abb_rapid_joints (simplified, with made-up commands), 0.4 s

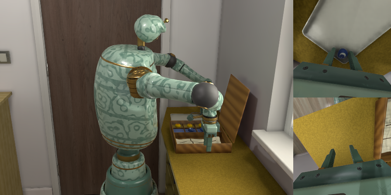R joints 108 50 -124 128 -122 77 -124, 369 -215 138, 0 1 -100, 0 100 1, 46. L joints 83 56 -109 75 -110 68 -150, 496 426 22, 0 1 -100, -46 89 0, 41. Torso joints 323. Base. Camera 55 -1457 808, 3 94 -33, 100 -3 0
T_ROB_R: MoveAbsJ [108.5,50.2,-123.6,127.6,-121.6,77.1,-124.1], v10, fine, tool0;
T_ROB_R: g_MoveTo 45.8;
T_ROB_L: MoveAbsJ [82.7,55.8,-108.6,74.9,-109.6,68.2,-150.5], v10, fine, tool0;
T_ROB_L: g_MoveTo 41.3;
Set_torso [323.4];
Set_base [0.0,0.0,0.0];

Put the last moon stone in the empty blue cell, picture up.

T_ROB_L: MoveAbsJ [83.7,56.4,-108.7,76.2,-110.0,69.1,-150.2], v20, fine, tool0;
T_ROB_L: g_MoveTo 16.3;
Set_base [0.1,0.1,0.0];
